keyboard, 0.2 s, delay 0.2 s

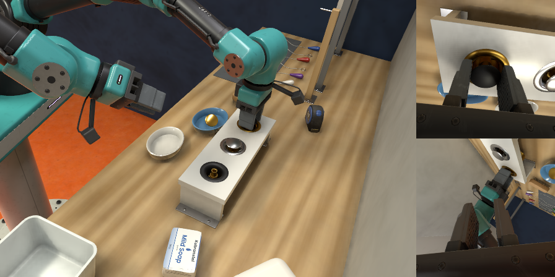R -74 387 561, 87 47 16, -47 66 59, 24. L 151 513 700, 0 100 0, -51 0 -86, 36. Camera 612, 5 64 76, 100 -8 0

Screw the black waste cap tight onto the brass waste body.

L> q16 z10
